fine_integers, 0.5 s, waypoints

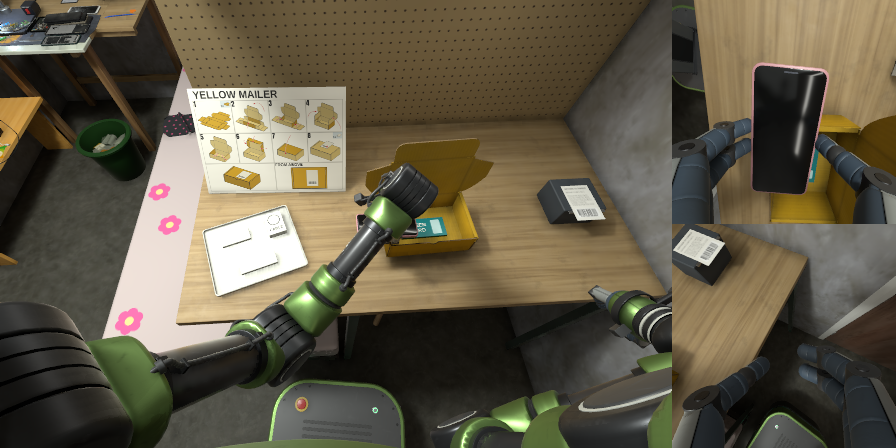R 320 -519 192, 30 -38 -87, -78 -63 0, 30, tips 0 -24 145, 12 22 146, -12 23 146. L 521 -88 144, -1 0 -100, 99 11 -1, 63, tips 0 40 145, 12 -40 146, -12 -40 147. Base. Camera 100 3 829, 51 4 -86, 7 -100 0
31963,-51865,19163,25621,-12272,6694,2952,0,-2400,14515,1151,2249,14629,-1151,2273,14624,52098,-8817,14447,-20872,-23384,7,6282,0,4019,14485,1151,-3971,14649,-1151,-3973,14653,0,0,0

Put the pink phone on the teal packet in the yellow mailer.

31957,-51869,19158,25626,-12271,6697,2960,0,-2405,14512,1151,2257,14623,-1151,2281,14619,59218,-20295,12029,-22249,-22174,3,4864,0,2646,14297,1152,-2796,14534,-1151,-2799,14537,46,-52,-5
